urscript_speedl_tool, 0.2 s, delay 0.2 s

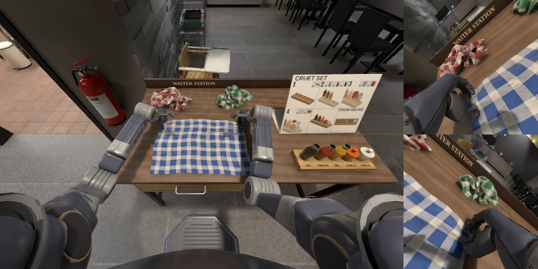R 224 636 525, 0 100 0, 0 0 100, 26, tips 15 23 125, 24 63 126, 6 64 125, -10 41 66, -22 39 59. L -216 637 533, 0 100 0, -1 0 -100, 32, tips 14 -20 125, 23 -68 125, 6 -65 125, -10 -40 66, -22 -39 60. Base. Head 0 54. Camera 1452, 0 81 58, 100 0 0

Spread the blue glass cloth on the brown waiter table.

speedl(in_tool([-0.003, -0.002, -0.003, 0.00, 0.00, 0.00]), a=5) # right
rq_move(241) # right
set_thumb([0.000, 0.022, -0.004]) # right
set_index([0.002, -0.016, -0.003]) # right
set_middle([0.000, -0.016, 0.000]) # right
set_ring([0.000, 0.000, 0.000]) # right
set_little([0.000, 0.000, 0.000]) # right
speedl(in_tool([0.001, -0.002, 0.004, 0.00, 0.00, 0.00]), a=5) # left
rq_move(214) # left
set_thumb([-0.004, -0.014, -0.004]) # left
set_index([0.000, 0.013, 0.000]) # left
set_middle([0.000, 0.015, 0.000]) # left
set_ring([0.000, 0.000, 0.000]) # left
set_little([0.000, 0.000, 0.000]) # left
set_base([0.000, 0.000, 0.00])
set_head([0.00, 0.00])
